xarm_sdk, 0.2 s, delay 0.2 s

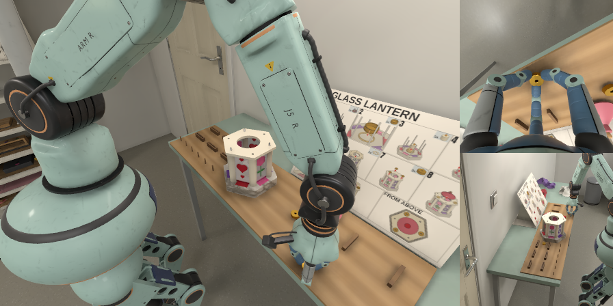R 277 -417 24, 0 0 -100, 86 52 0, 19, tips 0 -17 146, 15 8 145, -16 9 146. Base. Camera 28 -536 513, 44 69 -58, 81 -58 -7
arm.set_servo_cartesian([277.5, -416.7, 23.6, -179.9, 0.1, 121.1])
arm.set_gripper_position(111)
arm.move_thumb(0.0, -16.9, 145.6)
arm.move_index(14.8, 8.4, 145.4)
arm.move_middle(-15.6, 8.8, 145.6)
base.move(0.0, 0.0, 0.0)

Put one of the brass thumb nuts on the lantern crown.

arm.set_servo_cartesian([277.4, -416.7, 25.7, -179.9, 0.1, 121.1])
arm.set_gripper_position(23)
arm.move_thumb(0.0, -10.6, 142.9)
arm.move_index(6.9, 4.5, 141.5)
arm.move_middle(-6.5, 3.3, 140.8)
